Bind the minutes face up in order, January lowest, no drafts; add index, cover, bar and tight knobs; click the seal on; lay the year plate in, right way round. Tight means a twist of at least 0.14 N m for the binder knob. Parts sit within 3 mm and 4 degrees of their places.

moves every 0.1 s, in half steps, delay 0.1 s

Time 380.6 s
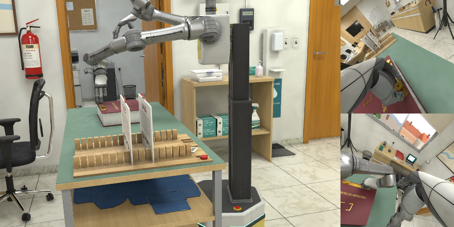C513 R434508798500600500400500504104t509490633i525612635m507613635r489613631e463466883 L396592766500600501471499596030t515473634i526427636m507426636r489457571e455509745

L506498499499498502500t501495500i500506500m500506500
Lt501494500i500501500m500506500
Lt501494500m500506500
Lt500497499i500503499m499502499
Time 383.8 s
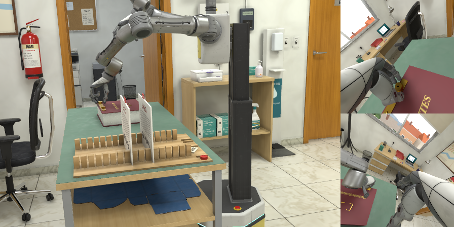C513 R435508797500600500400500504104t509490633i525612635m507613635r489613631e463466883 L397592765501600500598500481031t515473634i526426635m507426635r489457571e466489706

L499494504499382502500
L499496504499382502500
L499498504497382501500
L502498504496382499500
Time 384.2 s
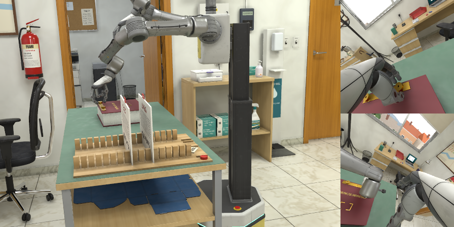C513 R435508798500600500400500504104t509490633i525612635m507613635r489613631e463466883 L396592765500600502579499562031t515473634i526426635m507426635r489457571e460494717

L503498502496382499500
L503498502497382501500
L503498502498382499500
L506498502498390499500t500498500i499501500m500501500
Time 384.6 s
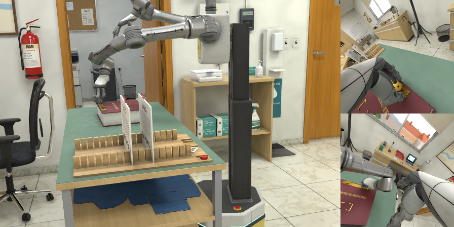C513 R434508797500600500400500504104t509490633i525612635m507613635r489613631e463466883 L396592765499600501502499600031t515473634i526426635m507426635r489457571e455503736

L506498502498432499500t501495500i499504500m500505500
hold
Lt501496500i500504500m500505500
Lt501496500i500504500m499500500
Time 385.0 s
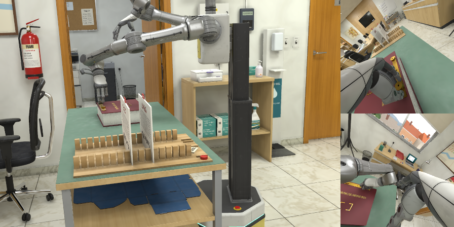C513 R434508798500600500400500504104t509490633i525612635m507613635r489613631e463466883 L396592766500600500461500592023t515469634i525430635m507430635r489457571e455510748

Li500504500m500499500
Lt500501500i500505500
Lt500498499i500501499m500502499
Lt500494498i500502499m500504499r500499498
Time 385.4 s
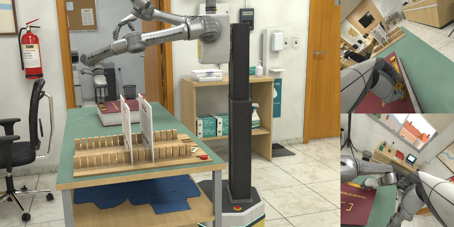C513 R434508797500600500400500504104t509490633i525612635m507613635r489613631e463466883 L396592766500600500462500592020t516468634i526433636m507430635r489457571e455510748

Lt500495499r500500497
L504498501500506500500t500496499r500500497
L502498501500548500500t500495499i499503499r500500497
L502496501499592502500t500494498m500503499r500500497
L504496501500614500500t500493498r500500497
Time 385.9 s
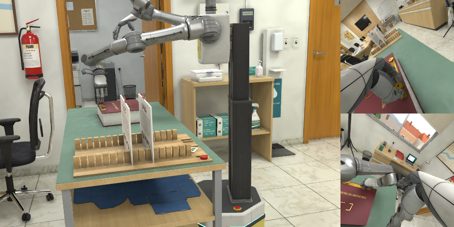C513 R434508798500600500400500504104t509490633i525612635m507613635r489613631e463466883 L396592766500600500476500597018t516466634i526433635m507431635r489456568e455509745

L504496501500616500500t500492498i500503499m500505498r500499497
L504496501500616500500t500491498r500499497
L504496501500618500500t500491498r500499497
L504496501503618499500t500491497r500499497
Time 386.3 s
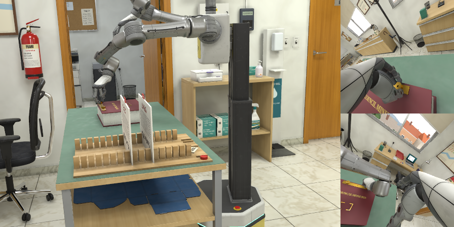C513 R435508798500600500400500504104t509490633i525612635m507613635r489613631e463466883 L396592766500600499558501581017t516466634i526434635m507432635r489456564e457497727

L503496499503616499500t500491497i499503499m499505498
L503496499503610499500t500491498r500499499
L504498501503604499500t500492498r500499499e524480454
L503496499502572501500t500497499i500502499m500502499
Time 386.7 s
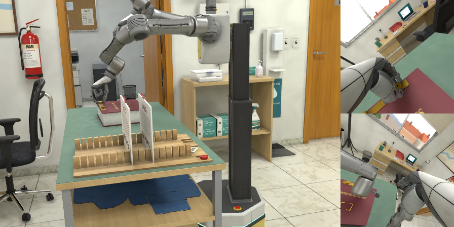C513 R435508797500600500400500504104t509490633i525612635m507613635r489613631e463466883 L397592766501600499600499508017t516465633i525434635m506431635r489454561e464491710

L500494500503530502500t500501500i500501500m501500500r500501500
Lt500501500i501500500m501500500r500501501
L500496500t500501500i500499500m501499500
Lt500501500i500498500m500499500
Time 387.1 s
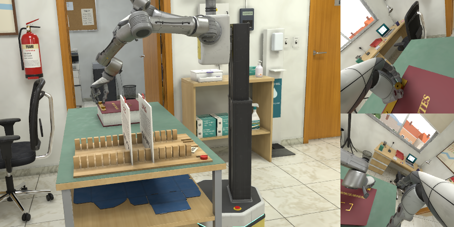C513 R434508797500600500400500504104t509490633i525612635m507613635r489613631e463467883 L397592766500600500597500475019t516467634i526433635m507430635r489455561e466489706

Lt500502500i500497500m500498500
Lt500503500i500496500m500497500
Lm500497500
hold
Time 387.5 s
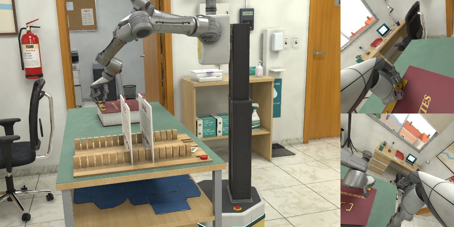C513 R435508797500600500400500504104t509490633i525612635m507613635r489613631e463467883 L396592766500600500597500476024t515469634i526430635m507428635r489455561e466489706

Lt500501500i500498500r500501505
Lt500502500r500501506
Lr500501506
Li500499500m500499500r500501505
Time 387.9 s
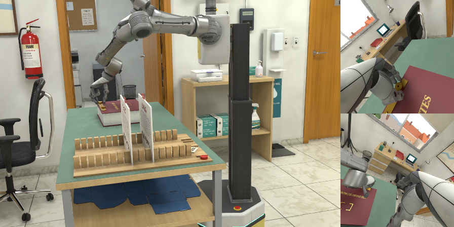C513 R435508797500600500400500504104t509490633i525612635m507613635r489613631e463467883 L396592766500600500597500476028t515471634i526427635m507426635r489456565e466489706

Li500499500r500501504
L503498502499498502500i500499501
L503500502498466499500
L503500502498422499500r500500501
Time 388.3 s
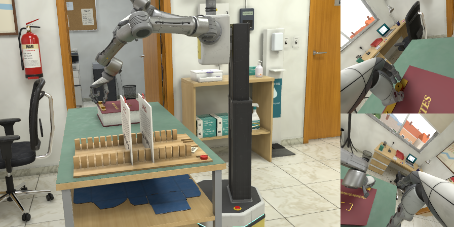C513 R434508797500600500400500504104t509490633i525612635m507613635r489613631e463467883 L396592766500600500597500477030t515472634i526426635m507426635r489457571e466489706

L501498503499394502500
L499496504499384502500
L501498503497382501500
L503498502496382499500
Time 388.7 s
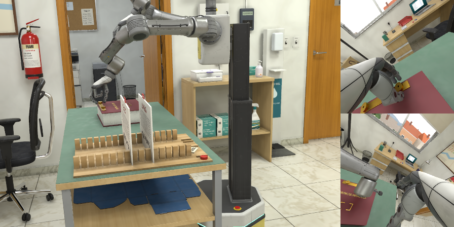C513 R435508797500600500400500504104t509490633i525612635m507613635r489613631e463467883 L396592766500600502589499545030t515472634i526426636m507426635r489457571e461493716

L503498502496382499500
L503498502498382499500
L503500502498382499500
L504500501498382499500t500501501i500501500
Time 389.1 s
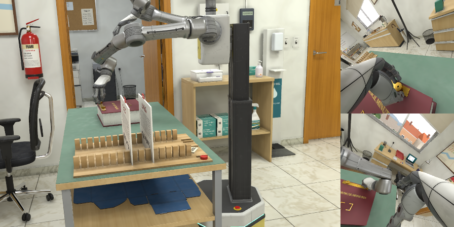C513 R434508797500600500400500504104t509490633i525612635m507613635r489613631e463467883 L396592766499600501522499597030t515472634i526426636m507426635r489457571e455502734

L506498502498414499500t500498501i500505500m500504500
L506500502498462499500t501496500i500506500m500505500
L506498499t501494500i500506500
Lt501495500i500506500m500505500
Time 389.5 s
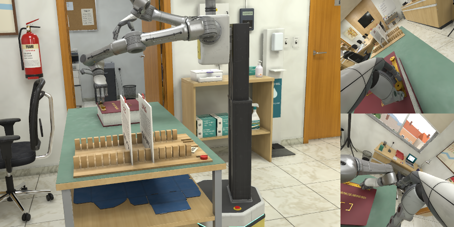C513 R434508798500600500400500504104t509490633i525612635m507613635r489613631e463467883 L396592766500600500462500592025t515471634i526430636m507429635r489457571e455510748

Lt501496500i500501499m500505500
Lt500501500m500505500
Lt500497499i499503499m500500499
Lt501493498i499506499m499502498r500500499
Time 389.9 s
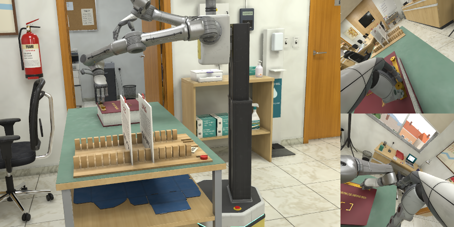C513 R435508797500600500400500504104t509490633i525612635m507613635r489613631e463467883 L396592765500600500462500592020t515468635i526432635m507433636r489457571e455510748

Lt501490497i499507499m499503498r500500497
Lt501491498
L502498501500530500500t501492498r500500497
L502498501500578500500t500492498r500500497
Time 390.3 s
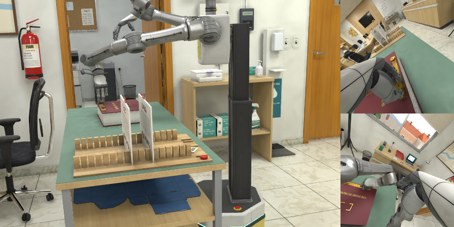C513 R435508797500600500400500504104t509490633i525612635m507613635r489613631e463467883 L396592766500600500462500592018t516467634i526433636m506433635r489457569e455510748

L503496502500608500500t500492498i499507498m500504499r500500497
L504496501500616500500t500491498r500500497
L503496502500616500500t500490497m500505498r500499497
L503496502500614500500t500489497i498506498r500499497
